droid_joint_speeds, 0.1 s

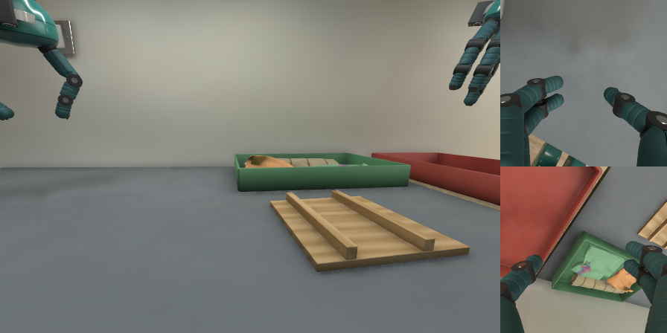R joints 101 91 -42 86 108 -100 -103, 546 -374 181, 13 25 -96, -64 76 12, 94, tips 0 -56 146, 12 55 147, -12 55 147. L joints 134 94 -85 107 -75 93 -8, 502 327 146, 9 3 -100, 62 -78 3, 46, tips 0 32 146, 12 -31 147, -12 -31 147. Torso joints 316. Base. Head 0 10. Camera 180 0 113, 98 0 -18, 0 -100 0

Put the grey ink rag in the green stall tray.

[-0.22, 0.27, 0.09, 0.31, 0.11, 0.28, -0.23, 0.16, 0.000, -0.050, 0.000, 0.000, 0.040, 0.000, 0.000, 0.040, 0.000, -0.21, 0.36, 0.00, -0.01, -0.11, 0.02, -0.77, 0.61, 0.000, 0.000, 0.000, 0.000, 0.000, 0.000, 0.000, 0.000, 0.000, 0.000, 0.000, 0.000, 0.00, 0.00, 0.00]
